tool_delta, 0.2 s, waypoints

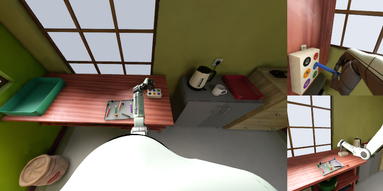R 104 710 685, 83 50 25, -28 -2 96, 1, tips 22 40 128, 25 68 131, 8 53 78, -13 50 69. Camera 1650, 0 79 62, 100 0 0

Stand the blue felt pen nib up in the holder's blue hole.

R493512518499486498499t500503499i501496498m500500500r500500500
